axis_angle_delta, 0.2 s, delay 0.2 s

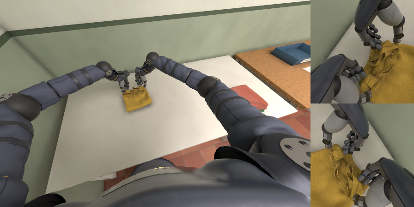R 640 -45 75, -21 -1 -98, 77 61 -17, 30, tips 15 24 124, 21 69 125, 4 69 125, -13 70 122, -28 71 109. L 629 70 72, -22 0 -98, -89 41 20, 30, tips 15 -24 124, 21 -69 125, 4 -69 125, -12 -69 122, -28 -72 109. Base. Head -13 55. Camera 120 -17 597, 55 -13 -82, -23 -97 0

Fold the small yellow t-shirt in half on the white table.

right position: -1.9 -0.2 1.8; rotation: 0.09 -1.00 0.00 2.0; gripper: 2.4; thumb: 0.0 0.3 0.0; index: 0.0 -0.1 0.0; middle: 0.0 -0.2 0.0; ring: 0.0 -0.3 0.0; little: 0.0 -0.2 0.0
left position: -2.0 -0.3 1.9; rotation: 0.01 -0.99 0.13 2.0; gripper: 2.5; thumb: 0.0 -0.3 0.0; index: 0.0 0.2 0.0; middle: 0.0 0.1 0.0; ring: 0.0 0.4 0.0; little: 0.0 0.5 0.0
